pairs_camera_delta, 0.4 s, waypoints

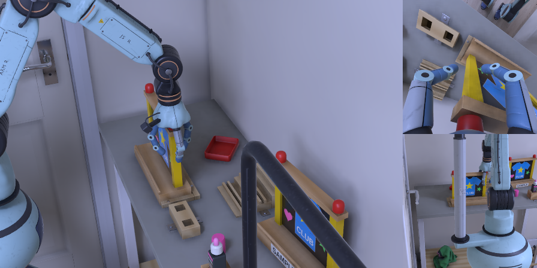R -69 43 1742, 6 85 53, -33 -48 81, 50, tips 0 -33 146, 28 17 146, -28 16 146. Base. Camera 1100, -5 -85 -53

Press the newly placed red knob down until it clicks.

position x=+0 y=-5 z=-3 rotation rx=-0.1 ry=-0.2 rz=+0.3 grip=+3 thumb thumb_x=+0 thumb_y=-3 thumb_z=+0 index index_x=+3 index_y=+1 index_z=+0 middle middle_x=-3 middle_y=+2 middle_z=+0 | base forward=+0 left=+0 turn_left=+0.0
